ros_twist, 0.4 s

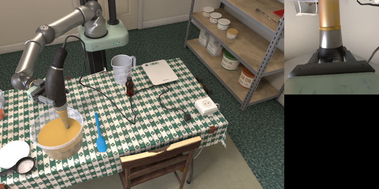R 774 -283 289, 74 67 6, -67 74 -5, 71. Base. Camera 1511 -201 965, -67 25 -70, 34 94 1

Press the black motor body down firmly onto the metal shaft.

twist: {linear: {x: 0.000, y: 0.001, z: -0.024}, angular: {x: 0.01, y: 0.02, z: 0.00}}
gripper: {position: 0.061}
cmd_vel: {linear: {x: 0.000, y: 0.000}, angular: {z: 0.000}}
